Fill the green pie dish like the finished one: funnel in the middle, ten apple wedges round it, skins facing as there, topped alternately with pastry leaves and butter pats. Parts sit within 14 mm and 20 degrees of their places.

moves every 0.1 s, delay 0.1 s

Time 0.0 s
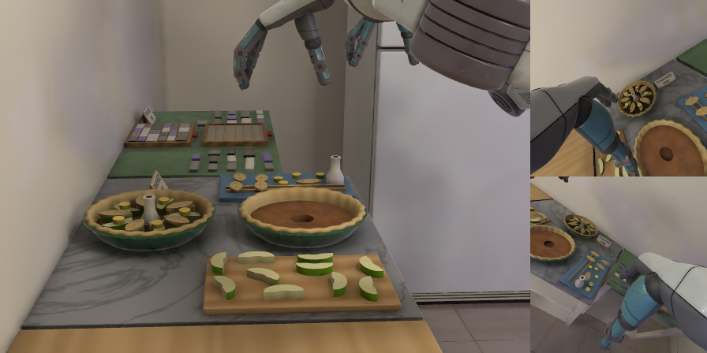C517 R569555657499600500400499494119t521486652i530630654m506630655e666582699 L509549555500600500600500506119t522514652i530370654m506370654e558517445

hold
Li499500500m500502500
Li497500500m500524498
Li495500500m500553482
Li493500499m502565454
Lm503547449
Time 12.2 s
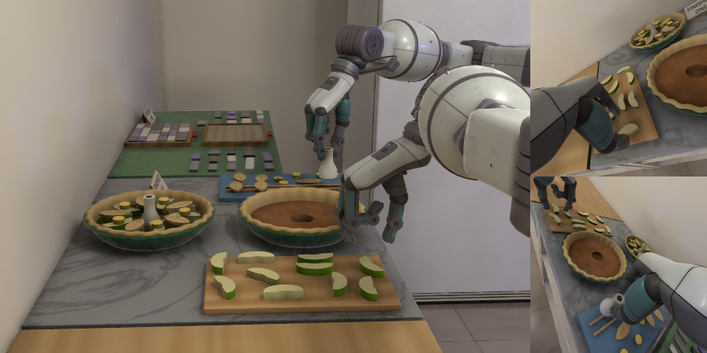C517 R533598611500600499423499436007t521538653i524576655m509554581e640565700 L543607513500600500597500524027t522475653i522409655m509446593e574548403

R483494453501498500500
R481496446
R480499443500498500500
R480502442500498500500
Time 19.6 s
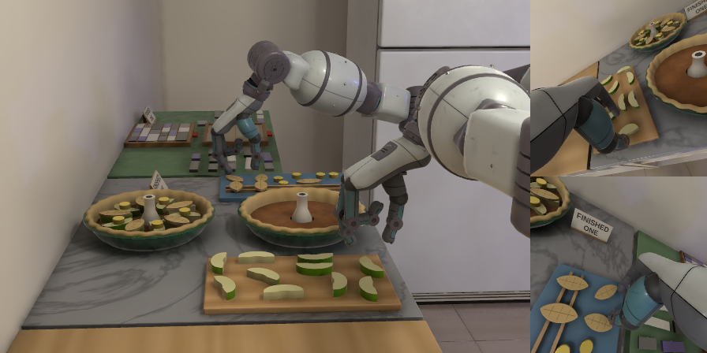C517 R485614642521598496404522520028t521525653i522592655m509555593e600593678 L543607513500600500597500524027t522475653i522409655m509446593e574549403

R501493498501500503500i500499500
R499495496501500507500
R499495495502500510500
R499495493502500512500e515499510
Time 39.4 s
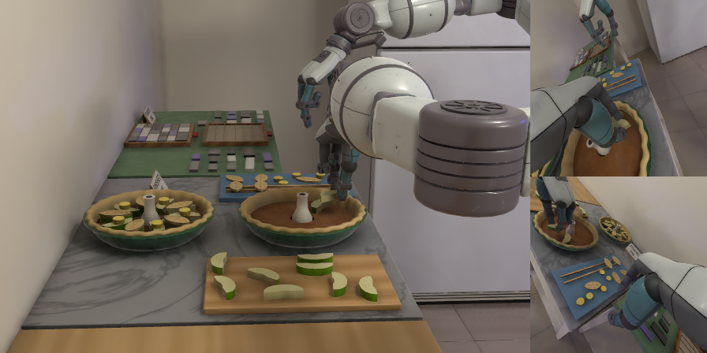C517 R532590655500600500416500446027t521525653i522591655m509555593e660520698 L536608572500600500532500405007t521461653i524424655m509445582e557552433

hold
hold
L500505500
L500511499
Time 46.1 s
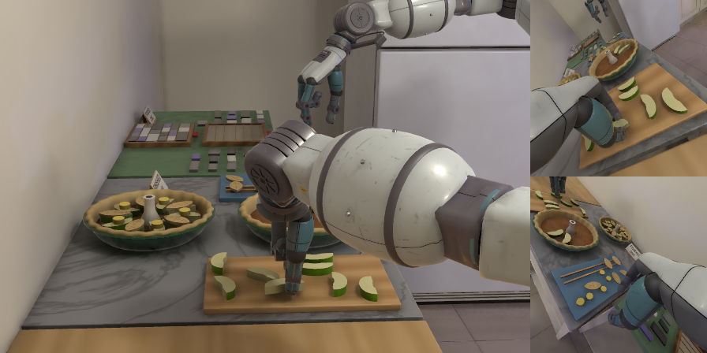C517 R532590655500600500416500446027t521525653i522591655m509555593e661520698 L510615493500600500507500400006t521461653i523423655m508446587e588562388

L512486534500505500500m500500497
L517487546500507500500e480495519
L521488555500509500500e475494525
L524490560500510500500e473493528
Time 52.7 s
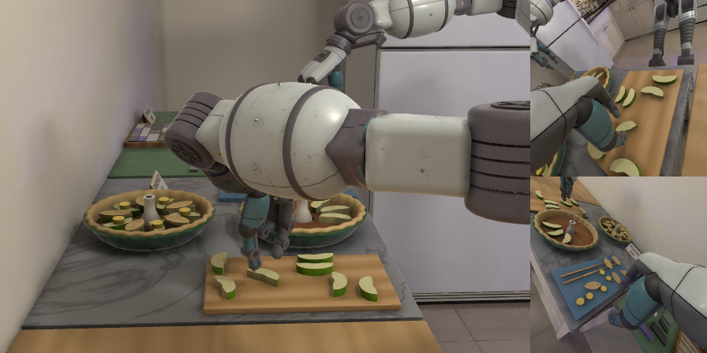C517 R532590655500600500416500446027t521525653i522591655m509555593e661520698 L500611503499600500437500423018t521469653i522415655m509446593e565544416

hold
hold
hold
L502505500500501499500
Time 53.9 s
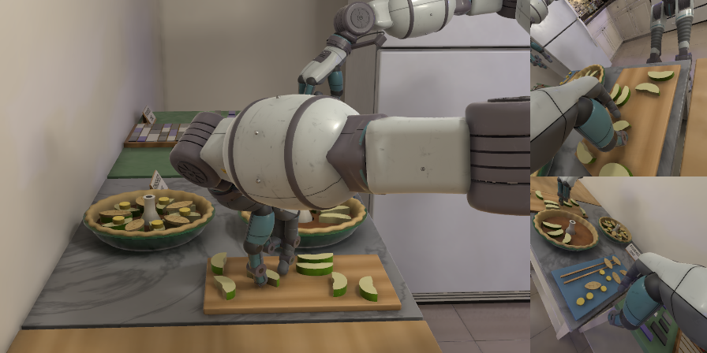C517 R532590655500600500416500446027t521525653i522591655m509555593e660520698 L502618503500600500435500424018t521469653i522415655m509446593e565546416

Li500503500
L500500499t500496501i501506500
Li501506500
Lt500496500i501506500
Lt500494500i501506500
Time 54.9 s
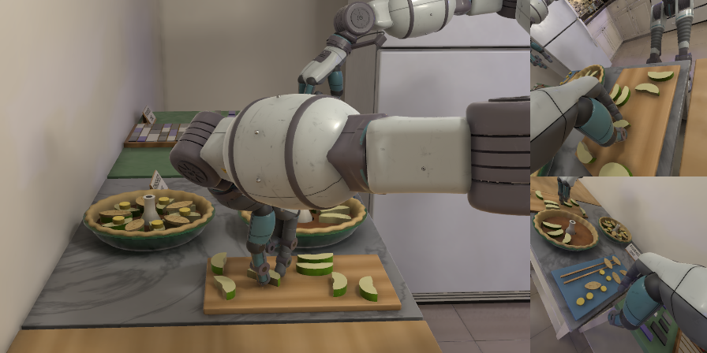C517 R532590655500600500416500446027t521525653i522591655m509555593e661520698 L502618503500600500435500424007t521462654i524424656m509446593e565546416

L500497500t501491498i502508498m500500496
L500493500i501508498m500500496
L502489504
L506487509500501500500m500500496
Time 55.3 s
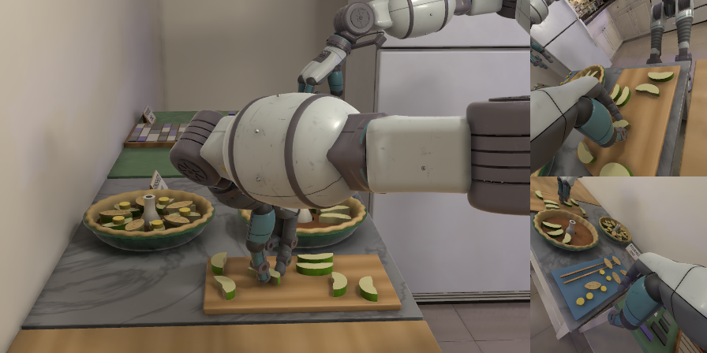C517 R532590655500600500416500446027t521525653i522591655m509555593e660520698 L502616503500600500435500424006t521461654i524425656m509446587e566545416

L511486519500503500500
L516485528500504500500m500500496e495488510
L522485539500505500500
L527485547500506500500m500499497
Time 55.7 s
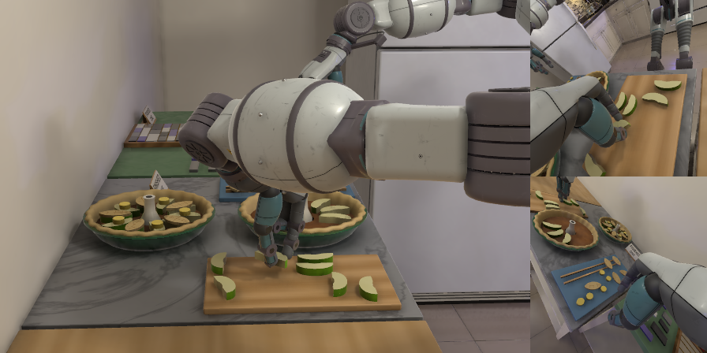C517 R532590655500600500416500446027t521525653i522591655m509555593e660520698 L507611511500600500432500426006t521462654i524425656m509445583e564541419

L530489551500507499500e489493522
L530491552500508500500e487492527
L530495551500507500500e487495528
L529497550501507500500e488497528
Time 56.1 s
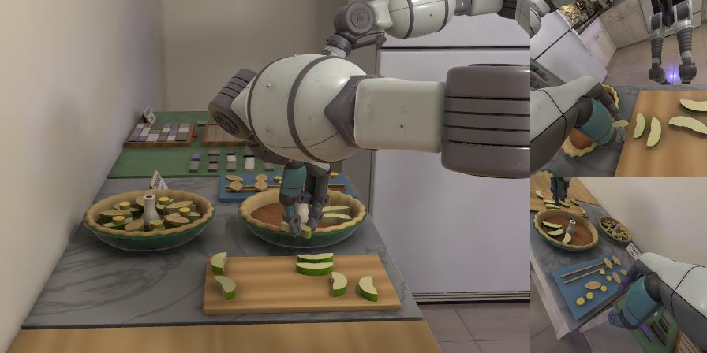C517 R532590655500600500416500446027t521525653i522591655m509555593e661520698 L519606531500600499425500434007t521462654i524425656m509444581e559539429

L526502543501506499500e490499525
L520502535501505499500
L514503523
L508503514500502500500
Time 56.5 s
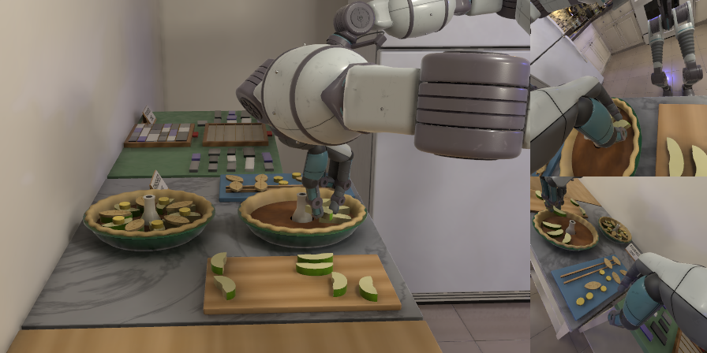C517 R532590655500600500416500446027t521525653i522591655m509555593e661520698 L529607548501600500420500439007t521461654i524425656m509444581e556539438

L504502506
hold
L500500500
L500500500501500500500
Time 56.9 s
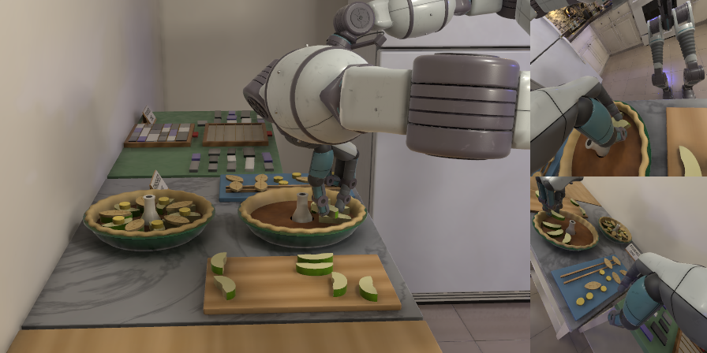C517 R532590655500600500416500446027t521525653i522591655m509555593e661520698 L531607550500600499420500440007t521462654i524425656m509444581e555539440

hold
L499503500
L499508500
L499513499500502500500e499504502
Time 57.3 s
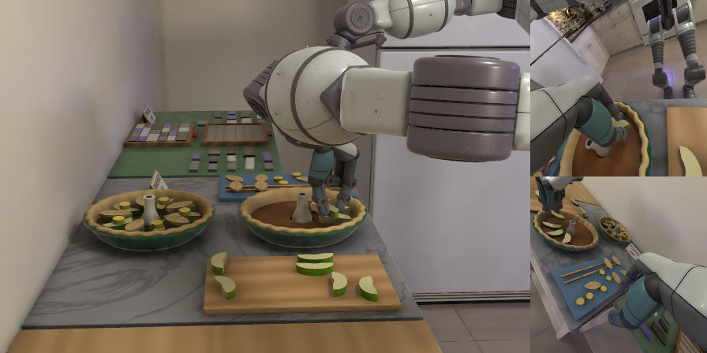C517 R532590655500600500416500446027t521525653i522591655m509555593e661520698 L531608550500600500420500440007t521462654i524425656m509444581e555540440

L499516499500503500500
L498515499500503500500
L499513499500502500500
L499507499
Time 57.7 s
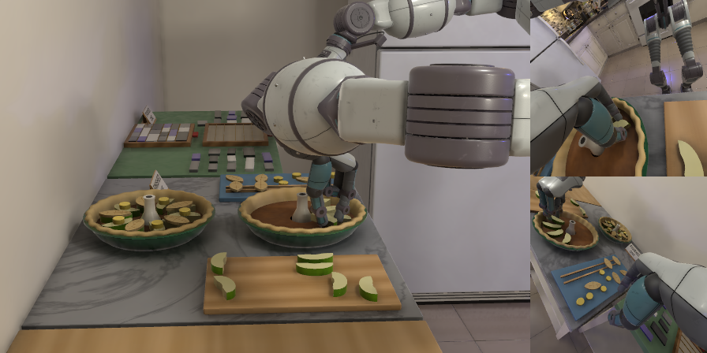C517 R532590655500600500416500446027t521525653i522591655m509555593e661520698 L530614550501600500418501443007t521462654i524425656m509444581e554543441

hold
hold
hold
Lt501494499i501506498
L500500500t500498500i500502500
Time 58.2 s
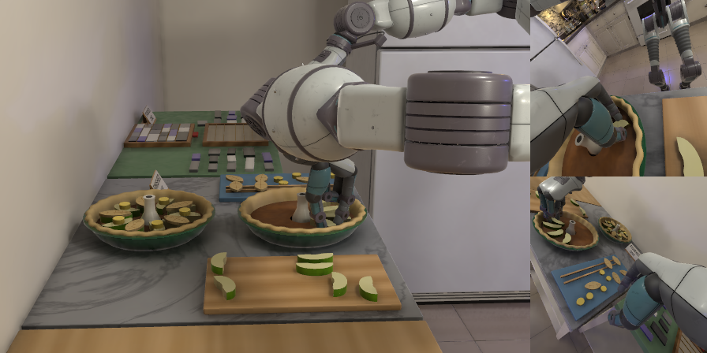C517 R532590655500600500416500446027t521525653i522591655m509555593e661520698 L530615550500600500417501444007t521462654i524425656m509444581e554544441

Lt500501500i500499500
hold
Li500499500
Lt500501500i500499500
Lt500503500i499497500
L500499500t500507499i499492499m500500502
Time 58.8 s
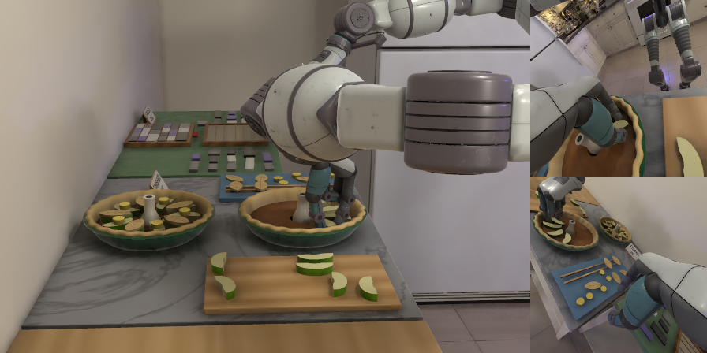C517 R532590655500600500416500446027t521525653i522591655m509555593e661520698 L530615550500600500417501444011t521464654i523422656m509444581e554544441

L500494500i499491499
L500489499t500502500i499495500m500502506
L501484495500501500500i500499500m500501504e502488497
L502482489500502500500
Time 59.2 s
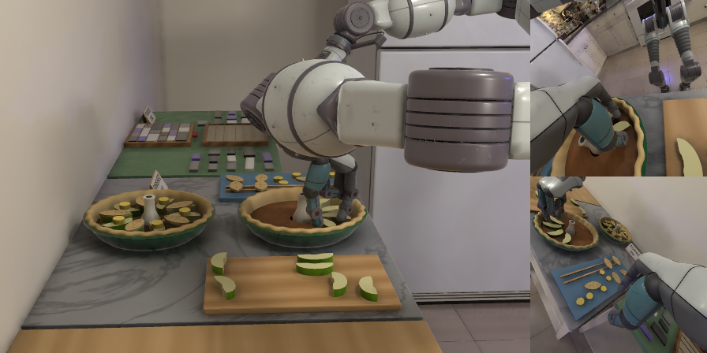C517 R532590655500600500416500446027t521525653i522591655m509555593e661520698 L530612549500600500417500444019t521469653i522414655m509446585e555543440

L503482478500503500500m500500503
L505486466500504500500i500501500e511494473
L507492453500505500500m500500503e516496463
L508496444500506500500m500500503e519497459
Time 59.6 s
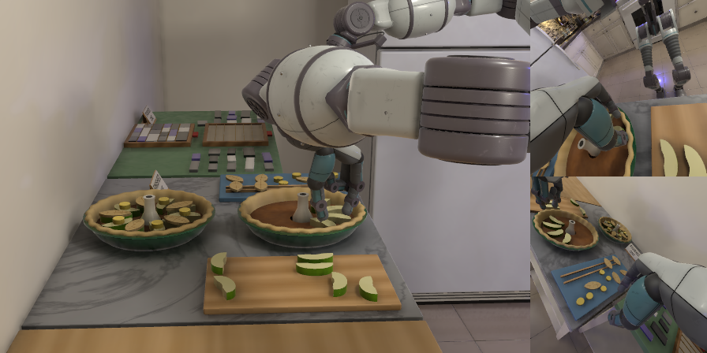C517 R532590655500600500416500446027t521525653i522591655m509555593e661520698 L532606537500600501414500448017t521469654i523416655m509446589e559538430

L509501438500507500500e522501456
L509505437500507500500m500500503e524504456
L510508437499507499500e526504457
L510509439499507499500e526504461
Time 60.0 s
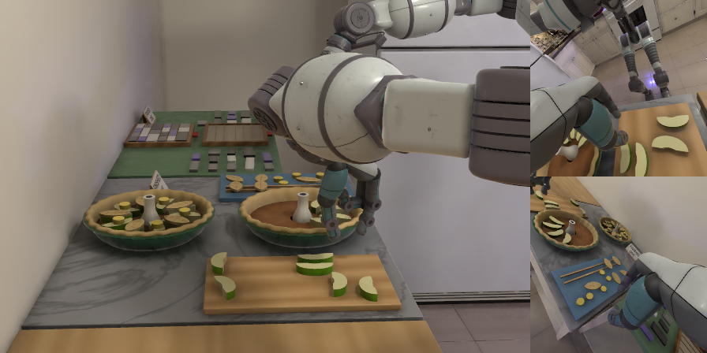C517 R532590655500600500416500446027t521525653i522591655m509555593e661520698 L535606515499600501410500456017t521469654i523416655m509446592e566539416

L508509447499506499500e522505469
L506509458499505499500e519504475
L504509472499504499500e511504486
L503507483e508502490
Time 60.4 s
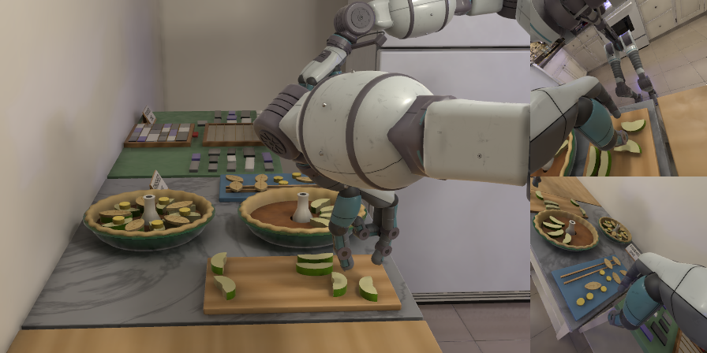C517 R532590655500600500416500446027t521525653i522591655m509555593e661520698 L538610494500600501407500463017t521469654i523416655m509446592e577541400

L501505492499501500500t500499500
hold
hold
hold
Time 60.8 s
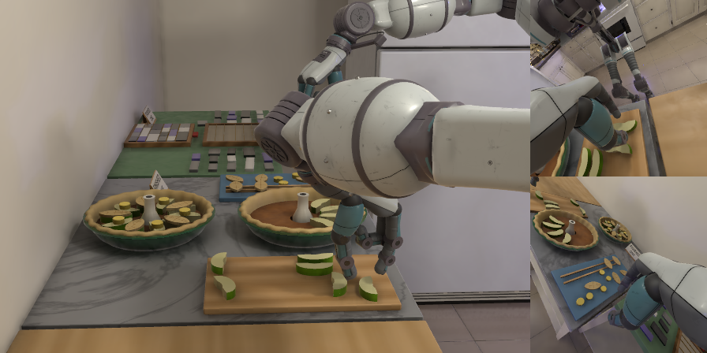C517 R532590655500600500416500446027t521525653i522591655m509555593e661520698 L538611492500600501407500464016t521468654i523416655m509446592e578541399

hold
L502505499
L503510498
L504513497
L503513497499500500500
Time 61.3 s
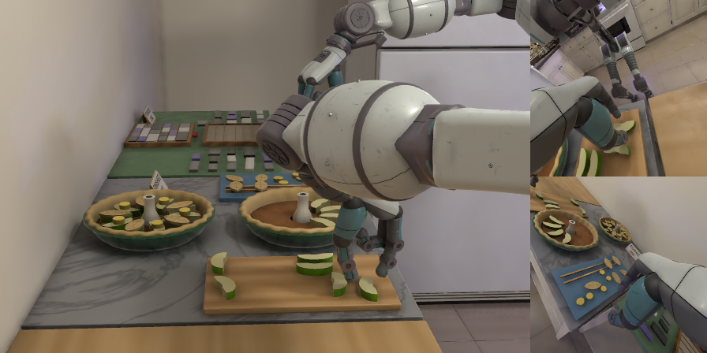C517 R532590655500600500416500446027t521525653i522591655m509555593e661520698 L539614491500600500407500464016t521468654i523416655m509446592e578543399

L502512498
L501509500
L500505500
L500502500
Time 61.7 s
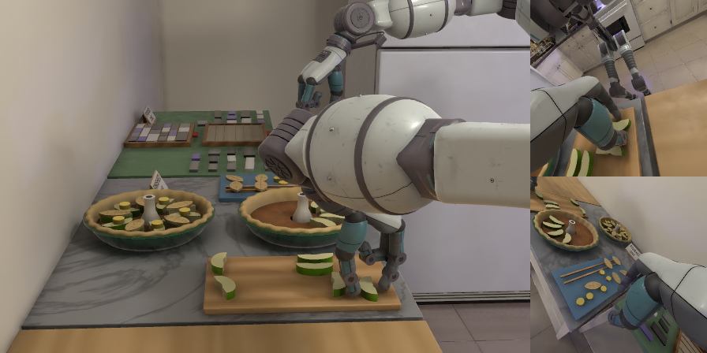C517 R532590655500600500416500446027t521525653i522591655m509555593e661520698 L540618491500600500407500464016t521468654i523416655m509446592e578545399

hold
hold
Lt500496500i500504500
L500501499t500494500i500506500
Lt500494500i501506500
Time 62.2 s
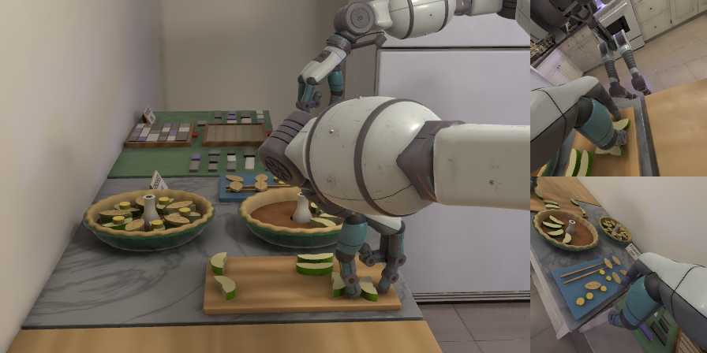C517 R532590655500600500416500446027t521525653i522591655m509555593e661520698 L540618490500600500407500464014t521466654i523417655m509446592e578545399

Lt500494500i501507500
Lt500495500i501507500
Lt500499499i500503499
Lt501495498i501506498m500500499
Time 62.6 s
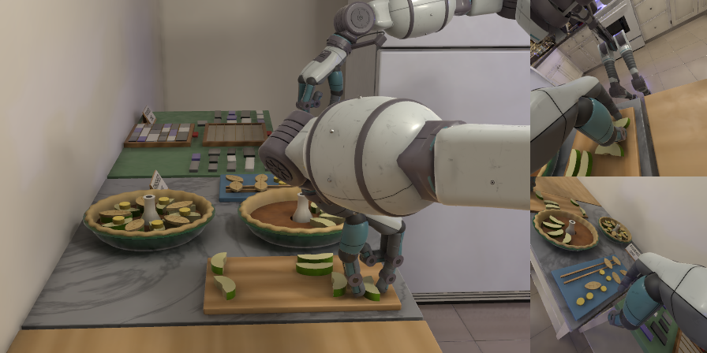C517 R532590655500600500416500446027t521525653i522591655m509555593e661520698 L540618490500600500407500464007t521461654i523422656m509446593e578545398

L500501500t501493498i501507498m500501496
L500497500i501507498e500495501
L499492501500499500500m500500496e500493501
L497487505500496500500t500495499m500500496e500492501
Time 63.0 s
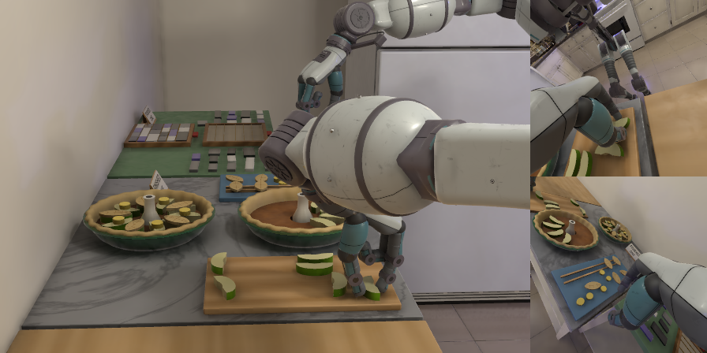C517 R532590655500600500416500446027t521525653i522591655m509555593e661520698 L540617490500600500407500464006t521461653i523423655m509447588e578543399

L495486511500492500500t500496499i500504499m500500496e498493503
L488484522500485500500m500499497e495493507
L482486532500477500500e493494509
L476488545500468500500m500499500e490494513
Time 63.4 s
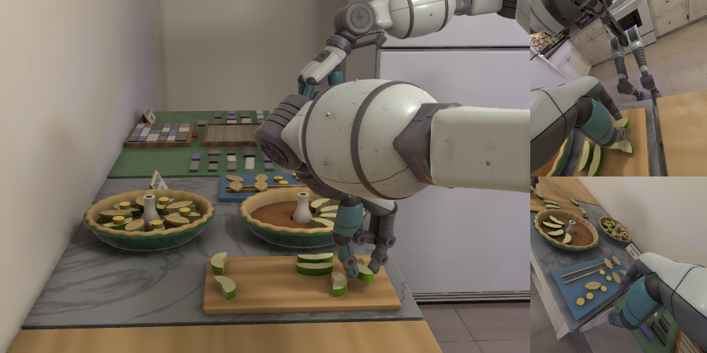C517 R532590655500600500416500446027t521525653i522591655m509555593e660520698 L537612496500600499413500450007t521461653i523423655m509446584e577541400

L472491554500462501500e489492515
L468491560501458501500t501495499i501505499e487489519
L468493562501456501500t501494499e487485521
L467495562501455501500i501506498m500500499e487478523
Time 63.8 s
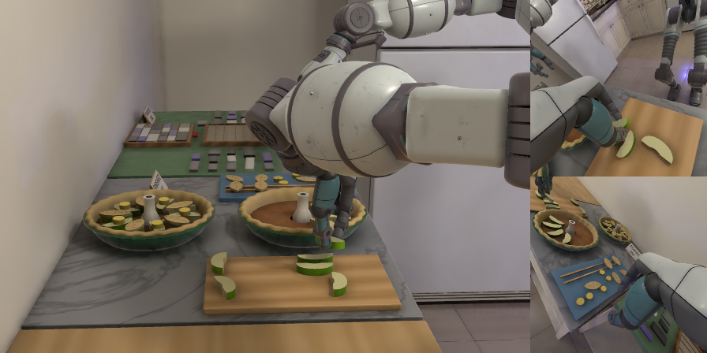C517 R532590655500600500416500446027t521525653i522591655m509555593e661520698 L525608518501600498450499413007t521461653i523422655m509445585e572538407

L467497562501455502500t501493498i501507498m500500498e487471529
L469499560501458502500m500500497e487463536
L471499557502460502500t501494498e488453545
L474500549501465502500e491450549
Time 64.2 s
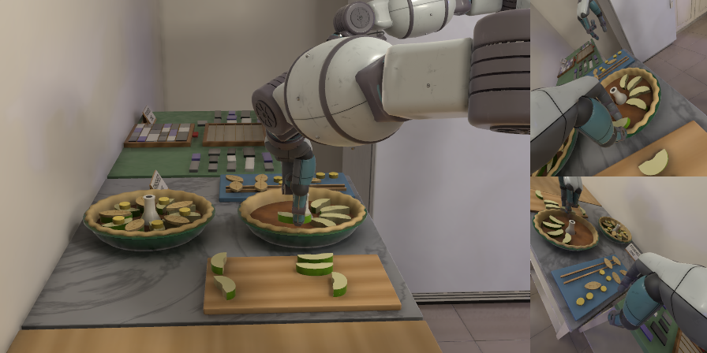C517 R532590655500600500416500446027t521525653i522591655m509555593e660520698 L513607542502600498507498400006t521460653i524423655m509445582e566527420

L478501542501470503500e493458548
L484503530501478502500e495473537
L490502520501485502500e497484525
L494501509501492502500
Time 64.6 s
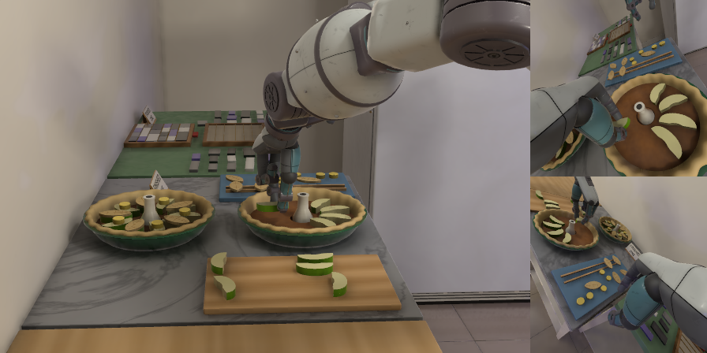C517 R532590655500600500416500446027t521525653i522591655m509555593e661520698 L505608558501600499545499411006t522461653i524423655m509445582e562510441

hold
Lt500496499i500504499
Lm500500501
Lm500500502
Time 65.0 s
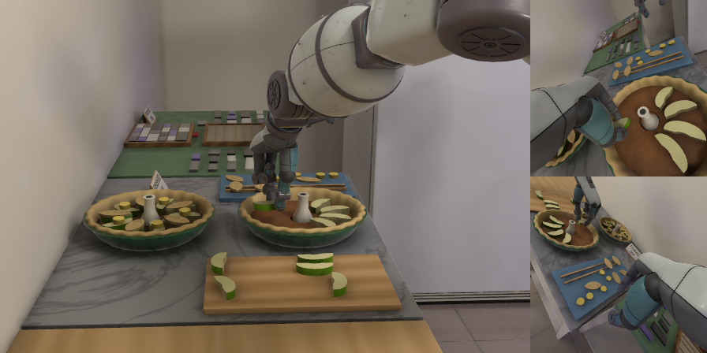C517 R532590655500600500416500446027t521525653i522591655m509555593e661520698 L504608559500600500547500412007t522461653i523423655m509445582e562509442

L500502500m500500503
L500507500500498500500e499501502
L500512500500495500500e498502504
L500515501500491500500e497503505
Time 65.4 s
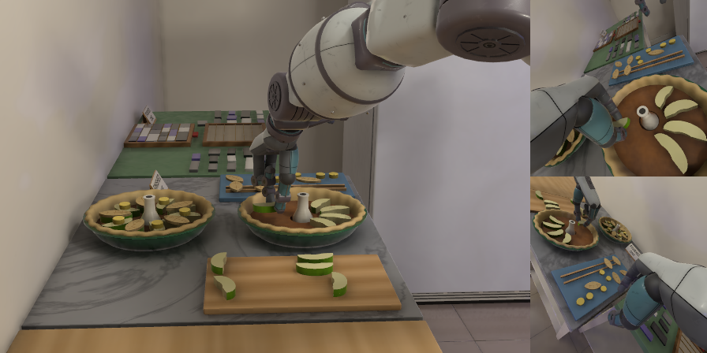C517 R532590655500600500416500446027t521525653i522591655m509555593e661520698 L504610559500600500550500413007t521461653i523423655m509445584e562509442

L500515501500490500500e497503505
L501512501500492500500e497504504
L501508501500495500500e498503503
L500503501500497501500e499502501
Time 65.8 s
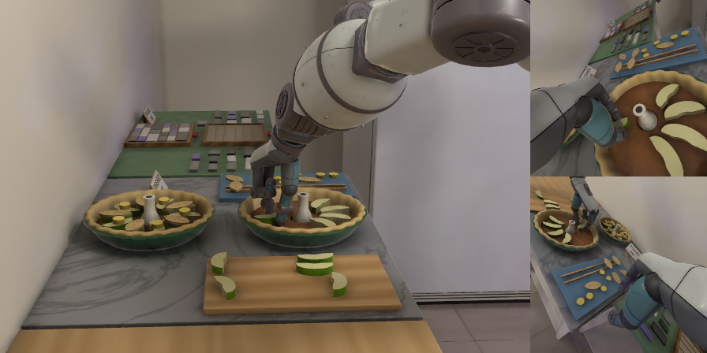C517 R532590655500600500416500446027t521525653i522591655m509555593e661520698 L504615560500600500559500420007t521461653i523423655m509445585e561511444

L500501500e500500500
Le500499501
Lt501495499
Lt501496499i501503499
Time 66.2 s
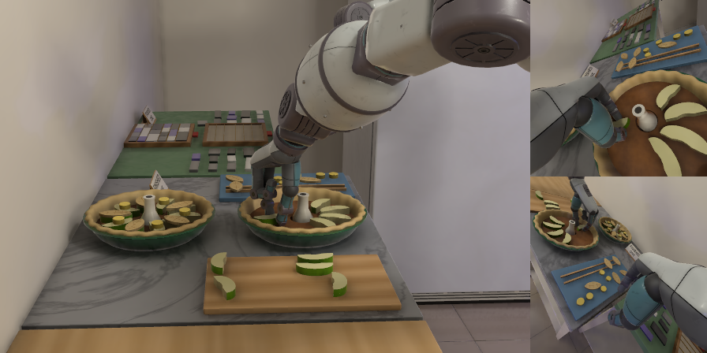C517 R532590655500600500416500446027t521525653i522591655m509555593e661520698 L505615560500600500560501420007t521461653i523423655m509445585e561511444

Lt500498500i500501500e499505497
L500500500t499500500i500499500
Lt500501500e499507495
Li500499500
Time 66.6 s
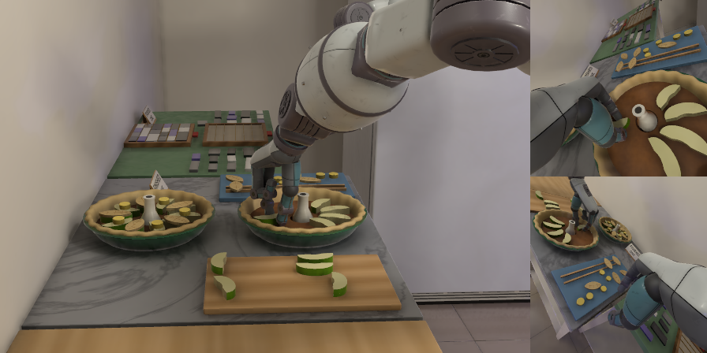C517 R532590655500600500416500446027t521525653i522591655m509555593e661520698 L505615560499600500560500420009t521462653i523421655m509445585e561512443

Lt500501500i500499500
Lt500503500i499497500
Lt500504500i499496500
Lt500503500i499496500
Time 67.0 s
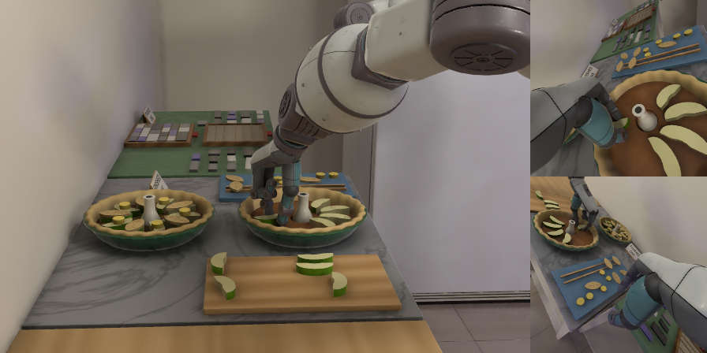C517 R532590655500600500416500446027t521525653i522591655m509555593e661520698 L505615560500600500560500420011t521464653i523420655m509445585e561513442

L500496500
L500491500i499498500e500504496
L501486496i500499500m500500502e503502489
L504486490500499499500i500501500m500500503
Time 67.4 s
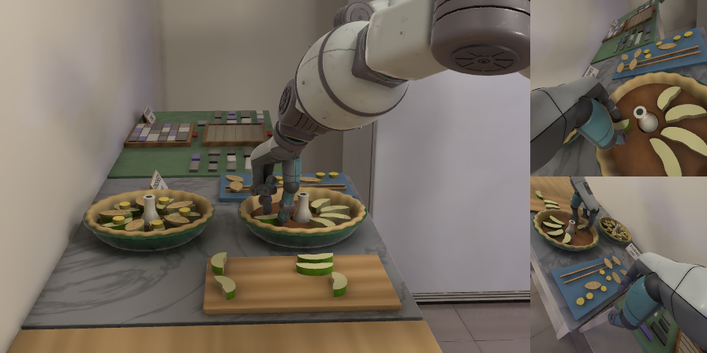C517 R532590655500600500416500446027t521525653i522591655m509555593e661520698 L505612559500600500560500420015t521466653i523416655m509445585e561514440

L510485481500498500500
L516488471500497500500m500500503e515495469
L522491459500496500500e520504453
L526494449500495499500m499500503e526505446
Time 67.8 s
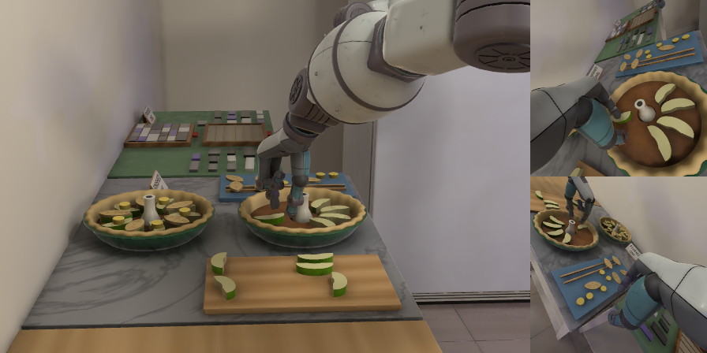C517 R532590655500600500416500446027t521525653i522591655m509555593e661520698 L510607549499600500563501423015t521466653i523417655m509446589e567512428

L529498443500495499500m499500503e531512439
L530501443499495499500e533519439
L527506449499495499500m500500502e531517449
L522509458499496499500e527511462
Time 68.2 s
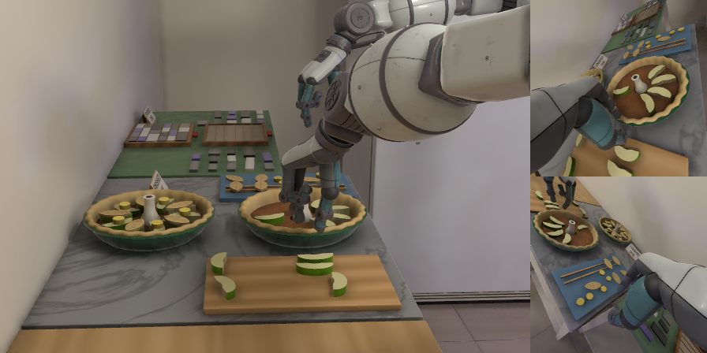C517 R532590655500600500416500446027t521525653i522591655m509555593e661520698 L522607526500600500569501428015t521466653i523417655m508446592e579518404

L516511471e519507476
L510511482499499499500m500500501e511506486
L505507491500499500500e506503493
Le502501498
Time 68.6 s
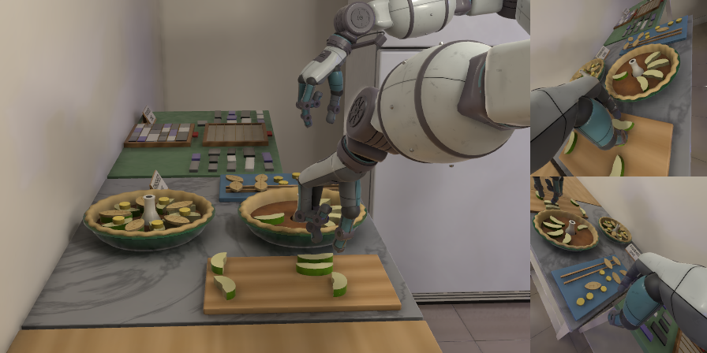C517 R532590655500600500416500446027t521525653i522591655m509555593e661520698 L526611517500600500571500429014t521466653i523417655m508446593e585521397

hold
hold
hold
L500505505
L501510510499499499500
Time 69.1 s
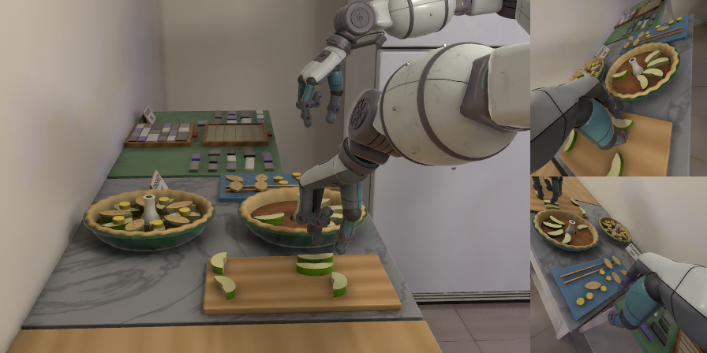C517 R532590655500600500416500446027t521525653i522591655m509555593e661520698 L526611517500600500571500429014t521466653i523417655m508446593e585521397

L501515511
L500515507
L500513503
L500509500
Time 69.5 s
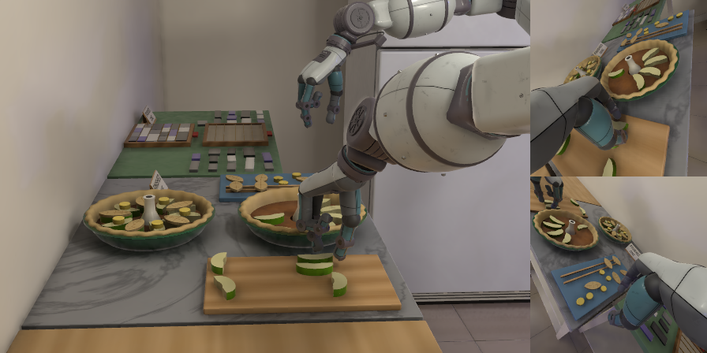C517 R532590655500600500416500446027t521525653i522591655m509555593e661520698 L527616521501600499571499430014t521466653i523417655m508446593e581523400

hold
hold
hold
L500501500t500498500i500502500
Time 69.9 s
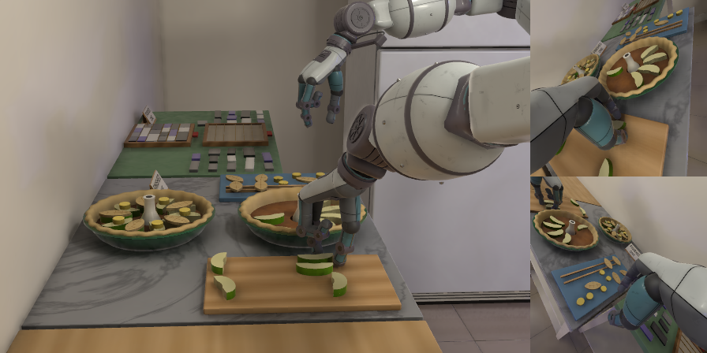C517 R532590655500600500416500446027t521525653i522591655m509555593e661520698 L527618521501600499571499430014t521466653i523418655m508446593e581525400

Lt500495500i500505500
L501501500t500495500
Lt500495500i501506500
Lt500495500i501506500
L500501500t500496500i501507500
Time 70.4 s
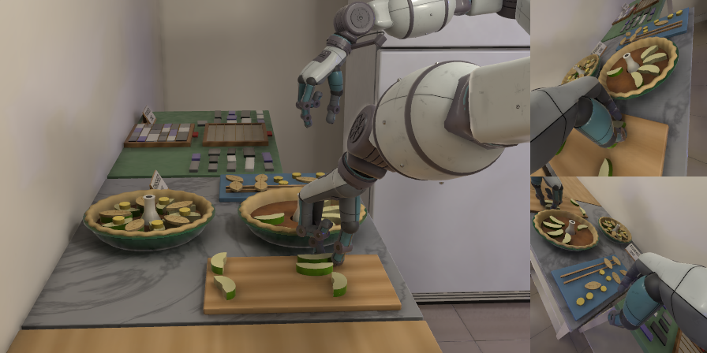C517 R532590655500600500416500446027t521525653i522591655m509555593e661520698 L527618521500600500572499430006t521460653i523422655m508446593e581525400

Lt500495500i501507500
L500501500t500499500i500504499
L500497500t501495498i501506497m500500498
L500492501500501500500t501494498i501507497m500501496
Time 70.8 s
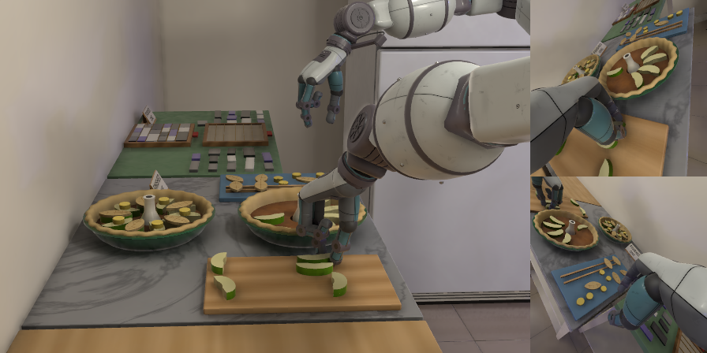C517 R532590655500600500416500446027t521525653i522591655m509555593e661520698 L527618521500600500572499430002t521458654i524425656m508446593e581525400

L499482505500503500500t501493498e502485503
L497475510500507500500t500495499i500504500m500500496e500481508
L493471521500514500500m500500496e494479516
L490472531500520500500e487487521
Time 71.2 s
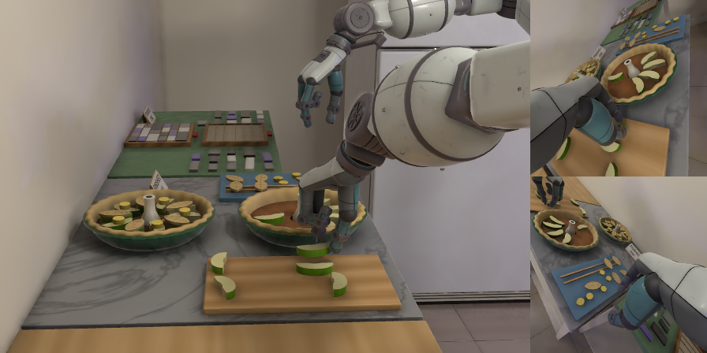C517 R532590655500600500416500446027t521525653i522591655m509555593e660520698 L526610523500600499567499426001t521457653i524426655m508446588e581518403

L487475541500526500500t501496499m500499498e477509524
L486480545500530499500e470530526
L484484548501533499500t501495499i501505498
L483486552501536499500i501506498m500500499
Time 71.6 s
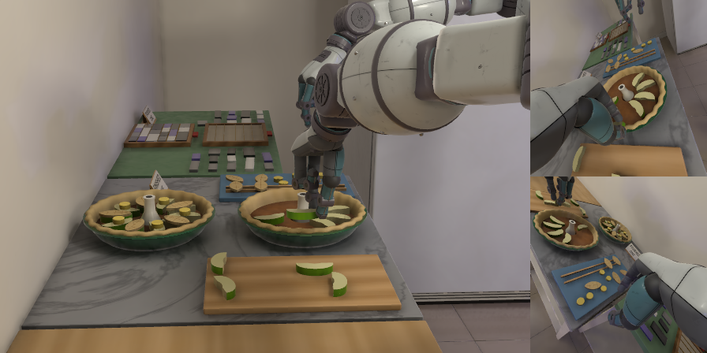C517 R532590655500600500416500447027t521525653i522591655m509555593e660520698 L521601540500600499535499406001t521457653i524427656m508445585e570526414

L483491555501537500500t501493498i501507498m500500498e460537559
L483498557500538500500t501492498m500500497e462536568
L484509553501535500500e468535569
L487520545501530500500i501507498m500500498e475532565
